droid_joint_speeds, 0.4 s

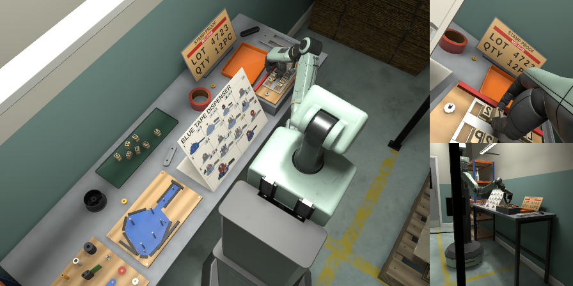R joints -23 43 70 33 -92 -55, 659 377 969, 1 2 -100, 9 100 2, 7, tips 19 37 148, 21 73 150, 8 54 76, -14 52 67. Torso joints 651. Base. Camera -392 -62 2296, 40 30 -87, 57 -82 -2

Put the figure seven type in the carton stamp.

[0.00, 0.01, -0.03, 0.00, -0.01, -0.02, 1.00, 0.005, 0.001, 0.001, 0.000, 0.002, 0.002, 0.000, 0.000, 0.000, 0.000, 0.000, 0.000, 0.000, 0.000, 0.000, 0.000]
